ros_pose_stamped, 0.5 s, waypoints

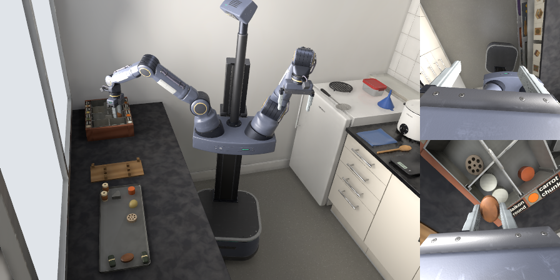R -70 -694 143, 0 1 -100, -95 32 0, 36. L 428 208 517, 0 0 -100, 0 -100 0, 110. Base. Camera 1803 -158 1248, -83 1 -56, -2 100 5
right_pose: {position: {x: -0.0702, y: -0.6940, z: 0.1433}, orientation: {x: -0.583, y: 0.812, z: 0.003, w: 0.001}}
right_gripper: {position: 0.0356}
left_pose: {position: {x: 0.4277, y: 0.2078, z: 0.5172}, orientation: {x: -1.000, y: 0.000, z: 0.001, w: 0.000}}
left_gripper: {position: 0.1100}
base: {forward: 0.0000, left: 0.0000, turn_left: 0.000}

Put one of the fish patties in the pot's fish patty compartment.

right_pose: {position: {x: -0.2475, y: -0.7318, z: 0.1430}, orientation: {x: -0.645, y: 0.764, z: 0.000, w: -0.002}}
right_gripper: {position: 0.0346}
left_pose: {position: {x: 0.4270, y: 0.2079, z: 0.5174}, orientation: {x: -1.000, y: 0.000, z: 0.001, w: 0.000}}
base: {forward: -0.0004, left: 0.0000, turn_left: 0.000}
